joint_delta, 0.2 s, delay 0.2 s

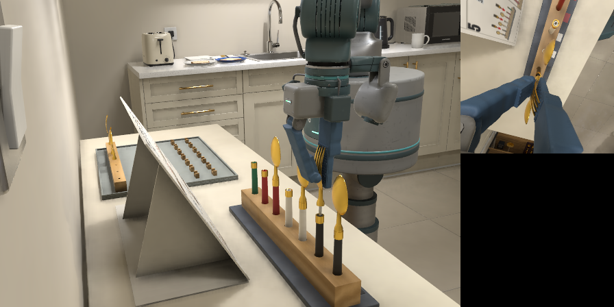R joints -55 60 60 -2 58 -35, 457 587 187, 4 0 -100, -100 -1 -4, 6. Torso joints 275. Base. Camera 787 1184 444, -28 -91 -30, -95 31 -4

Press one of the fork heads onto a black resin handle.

R500510499500491500494 B500500500
